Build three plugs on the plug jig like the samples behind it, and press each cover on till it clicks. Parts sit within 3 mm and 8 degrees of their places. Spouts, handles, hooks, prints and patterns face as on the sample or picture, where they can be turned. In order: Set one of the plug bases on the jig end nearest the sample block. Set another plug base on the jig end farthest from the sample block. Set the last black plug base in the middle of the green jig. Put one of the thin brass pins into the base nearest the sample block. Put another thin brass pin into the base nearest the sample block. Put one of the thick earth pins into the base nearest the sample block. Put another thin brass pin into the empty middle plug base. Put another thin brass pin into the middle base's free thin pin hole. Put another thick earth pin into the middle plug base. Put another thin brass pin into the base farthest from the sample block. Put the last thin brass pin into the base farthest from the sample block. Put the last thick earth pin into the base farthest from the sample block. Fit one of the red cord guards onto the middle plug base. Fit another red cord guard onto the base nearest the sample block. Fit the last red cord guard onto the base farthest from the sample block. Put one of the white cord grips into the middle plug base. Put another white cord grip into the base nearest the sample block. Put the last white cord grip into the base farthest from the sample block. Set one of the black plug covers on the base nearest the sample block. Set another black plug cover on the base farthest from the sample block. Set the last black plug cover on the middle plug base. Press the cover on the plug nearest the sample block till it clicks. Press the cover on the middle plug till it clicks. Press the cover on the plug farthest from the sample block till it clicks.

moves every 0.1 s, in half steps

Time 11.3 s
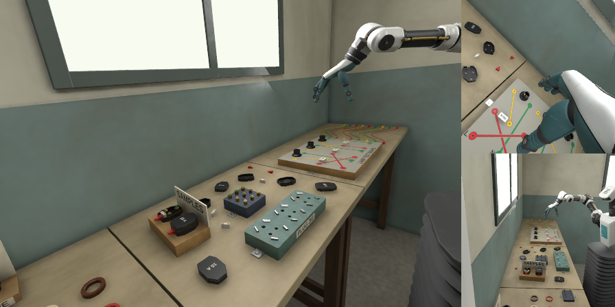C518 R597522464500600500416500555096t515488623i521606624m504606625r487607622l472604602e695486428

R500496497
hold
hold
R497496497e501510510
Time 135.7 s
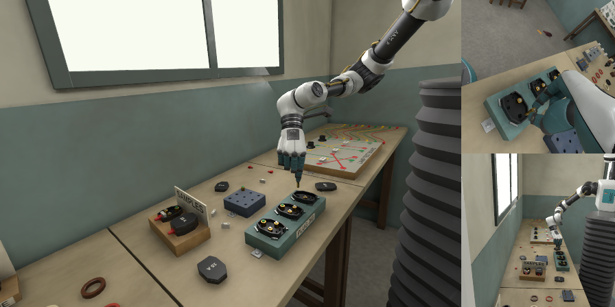C518 R547568398499600500475500403000t515536624i516556626m506545564r490541557l479540552e619503454

R553526476
R524526487
R507516493r500502499l500501500
R499502496
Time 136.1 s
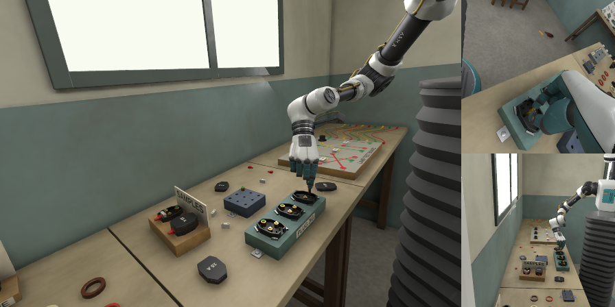C518 R552573396500600500475500403000t515536624i516556626m506546563r490542556l478542551e626506452

hold
hold
hold
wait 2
R497500497
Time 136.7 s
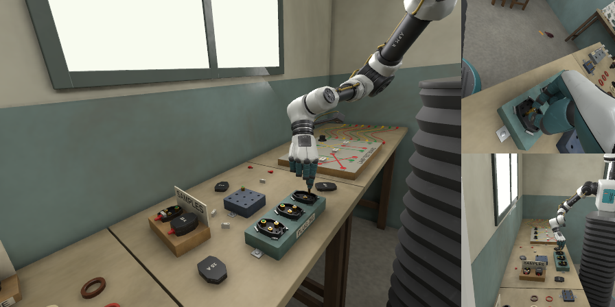C518 R552572396500600500475500403000t515536624i516556626m506546563r490543556l478542551e626506452

hold
hold
hold
R501500499
R501504499
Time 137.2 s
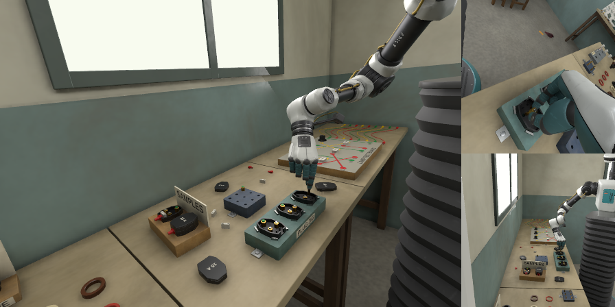C518 R552573396500600500475500403000t515536624i516556626m506546563r490543556l478542551e626507451

R500508497
R499510499
R499512499
R500512497
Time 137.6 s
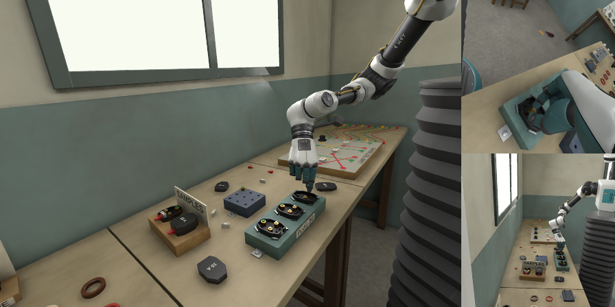C518 R552576396500600500475500403000t515536624i516556626m506546563r490543556l478542551e627509449

R500510497
R500508497
R499504499
hold
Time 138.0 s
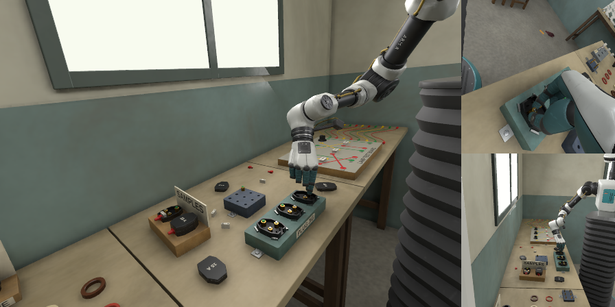C518 R552577396500600500475500403000t515536624i516556626m506546563r490543556l478542551e627511447

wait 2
R500498497t501507498i501494498
R500500497t499500500i500499500
Rt500498500i500502500
R499494499t500496500i499504500
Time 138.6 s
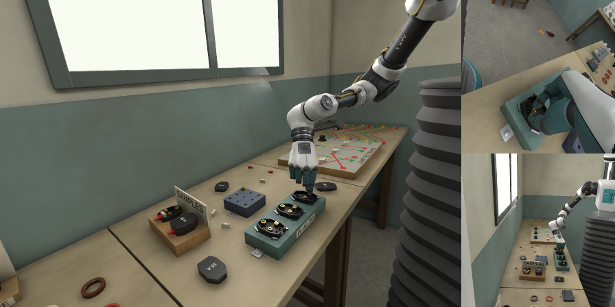C518 R552578396500600500475500403002t514534625i516558626m506546563r490543556l478542551e627511447

R487480504t500494499i499508499m500500502r500499502l500499501
R472470511t500495500m500498506r500497503l501498505
R440472525t501498500i500503500m500499504r500499505l500499503
R412482539m500499506r500499503l501498503
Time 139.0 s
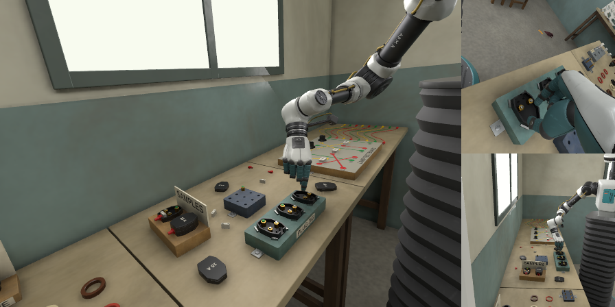C518 R546573399500600500475500403011t515529624i515565625m507544567r490541559l478540554e622508450

R395492547i500499500m500501504r500500502l501498503
R391498549m500501504r500500502
R392502547m500500502r500500502
R392506547m500500502r500500502l500500502
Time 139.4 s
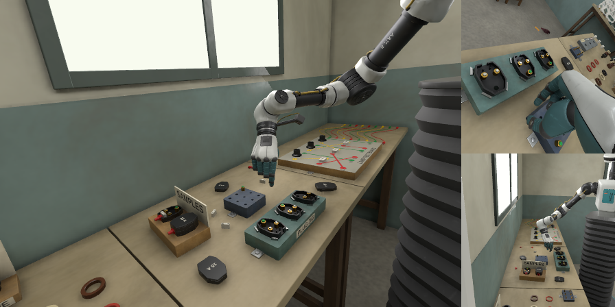C518 R524573409500600499475500403010t515529624i515564625m507544572r490541562l479538557e605512443

R401510544r500500502
R411516540m500500502r500500502
R436526529r500500502l500501501
R465536515
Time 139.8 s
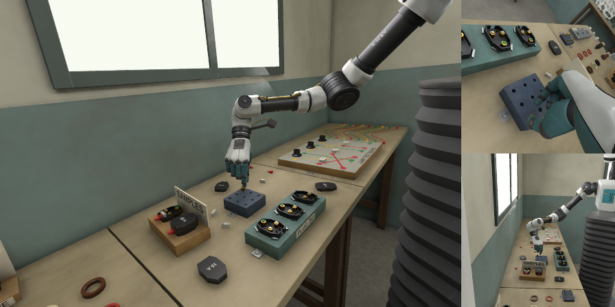C518 R506577417500600499475499403010t515529624i515564625m507544574r490541565l478539559e586513430

R490530504503500500500
R500512500m499499500
hold
hold
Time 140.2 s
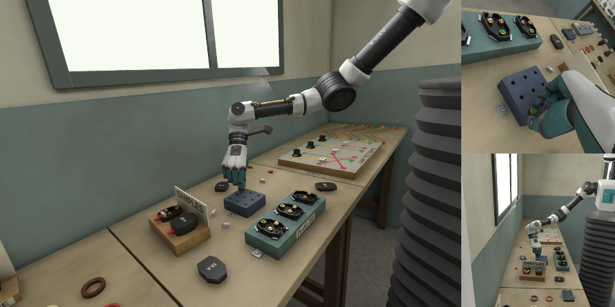C518 R504581417500600500475500403009t515529624i515564625m506543574r490541566l478539560e582513427

R503496500
hold
hold
R504494499
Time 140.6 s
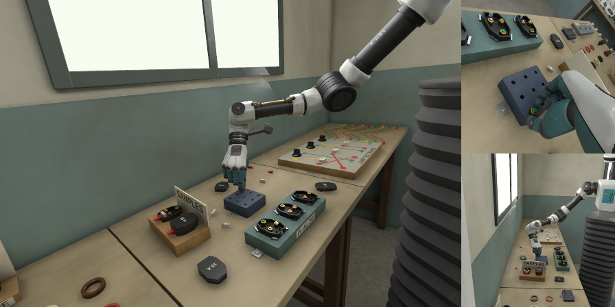C518 R504581418500600500475500403009t515529624i515564625m506543574r490541566l478539560e582513427

R506494500
hold
hold
hold
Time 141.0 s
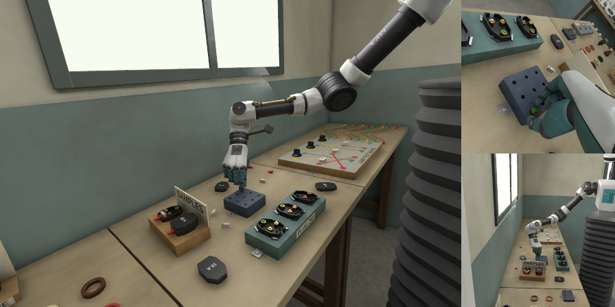C518 R505581418500600500475500403009t515529624i515564625m506543574r490541566l478539560e583513427

hold
hold
hold
R501496499
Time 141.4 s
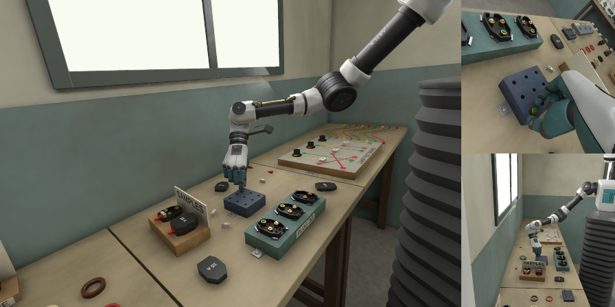C518 R505581418500600500475500403009t515529624i515564625m506543574r490541566l478539560e583513427

hold
Rt500505500i501495500
hold
Ri500495500
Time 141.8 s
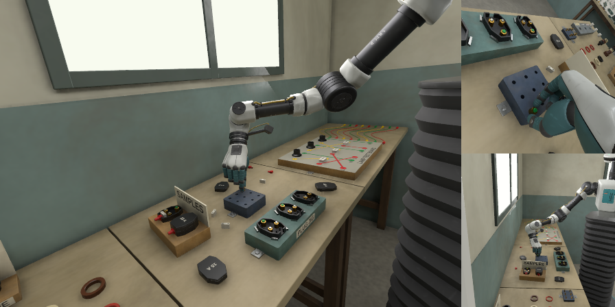C518 R505581418500600500475500403004t515533624i516561625m506543574r490541566l478539560e583513427

Rt500504500i500495500
Rt499500500i500498500
Rt500504498i501496498
Rt501509497i502491497m501500497r500500497l501500497
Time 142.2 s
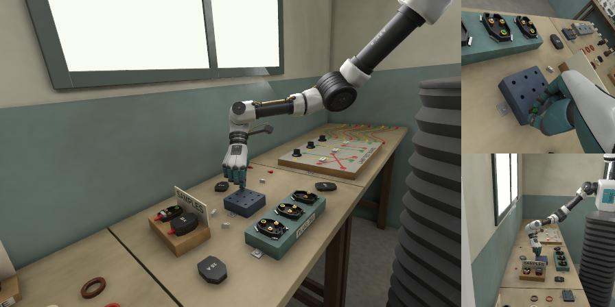C518 R505581418500600500475500403002t515533624i516558626m506543574r490541566l478539560e583513427

Rt502513496i502489496
R501488499t501512496m500500497r500500497
R501466499i501488496m500500497r500500497l501500498
R511446494m500500497l501501498
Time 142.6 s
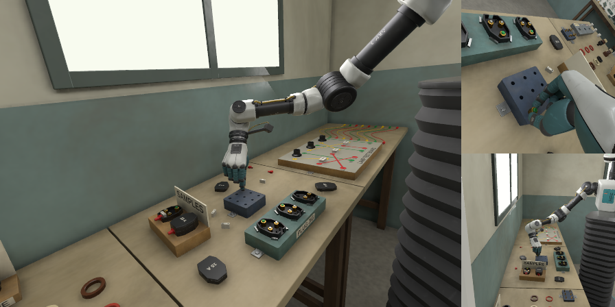C518 R505579418500600500475500403000t515535624i517558625m506543570r490541562l479539556e584512429

R534436483m500500497r500500497l500500498
R561442471m500500497l500500498
R585458458t502512497m500500497r500501497l500500498
R599476450
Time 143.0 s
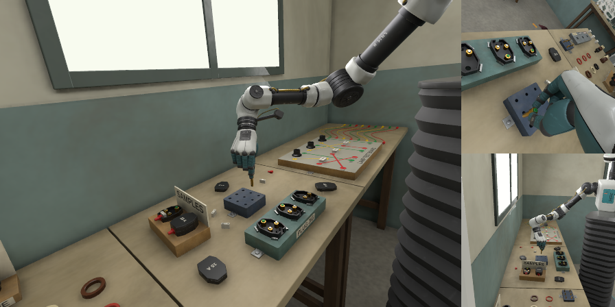C518 R515568413500600501475501403000t515535624i516557625m507544566r490541559l479540553e597511441

R604486446m500500497l500501498
R601492446t501512496r499501498
R598498448
R587506454m500501499r499501499l500501499
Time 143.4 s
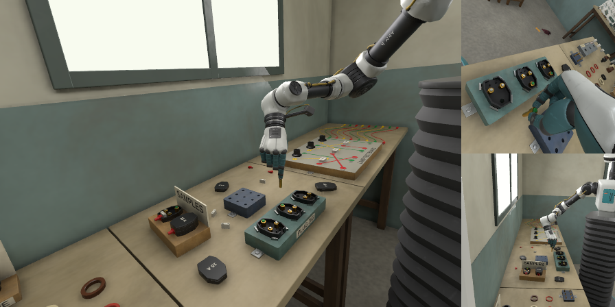C518 R536567403500600501475501403000t515535624i516558625m507544564r490542556l478541552e613505452

R561516468
R536520479
R513512490
hold
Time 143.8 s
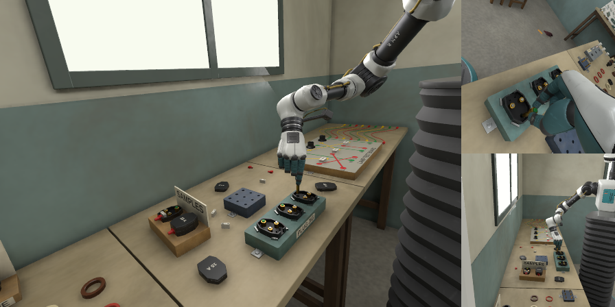C518 R545570398500600500475500403001t515535624i516558625m507545563r489542556l478541551e620506452

R499498499
hold
hold
hold
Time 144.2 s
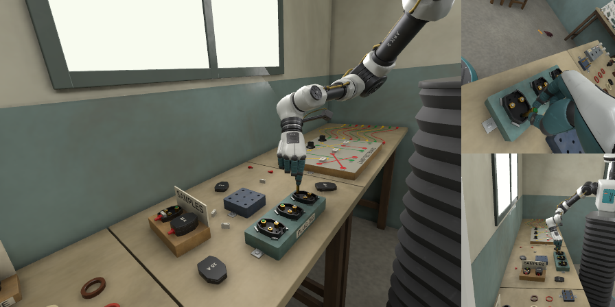C518 R545570399500600500475500403001t515535624i516558625m507545563r489542556l478541551e620506452

R499498496
hold
hold
R497498497
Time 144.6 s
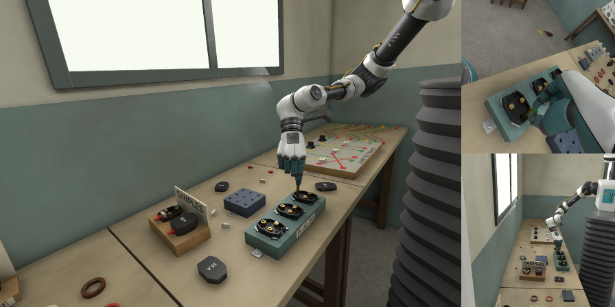C518 R544570398500600500475500403001t515535624i516558625m507545563r489542556l478541551e620507451

hold
hold
hold
hold
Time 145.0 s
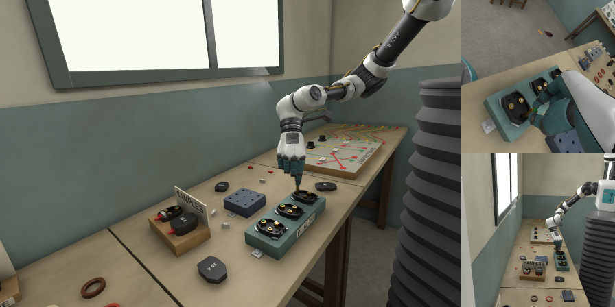C518 R544570398500600500475500403001t515535624i516558625m507545563r489542556l478541551e620507451

hold
hold
hold
R503500497
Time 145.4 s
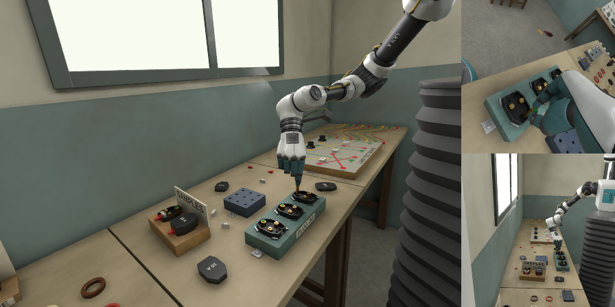C518 R544570398500600500475500403001t515535624i516558625m507545563r489542556l478541551e620507451

R503504497
R501508496
R500510497
R500518497
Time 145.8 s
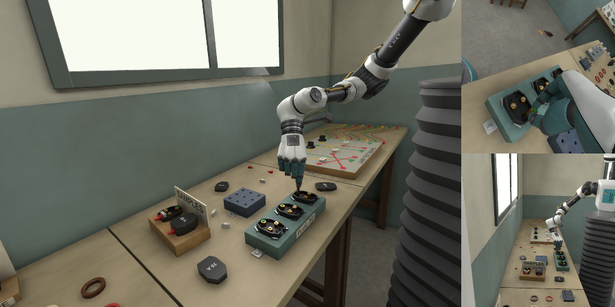C518 R545572398500600500475500403001t515535624i516558625m507545563r489542556l478541551e621509450

R499524499
R499524499
R500516500
R499508499
